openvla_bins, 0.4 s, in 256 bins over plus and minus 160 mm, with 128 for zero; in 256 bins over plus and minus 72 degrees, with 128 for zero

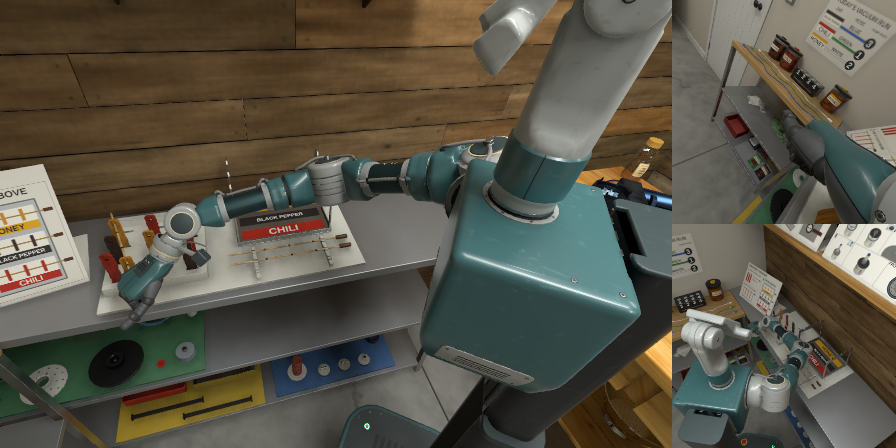R -397 197 752, -12 85 51, -69 30 -66, 0, tips 54 100 78, 23 47 56, 5 45 53, -12 42 47, -29 43 48. Base. Camera 760, 7 -74 -67

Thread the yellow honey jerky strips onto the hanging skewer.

126 114 119 134 126 132 0 128 128 128 128 128 128 128 128 128 128 128 128 128 128 128 128 128 128
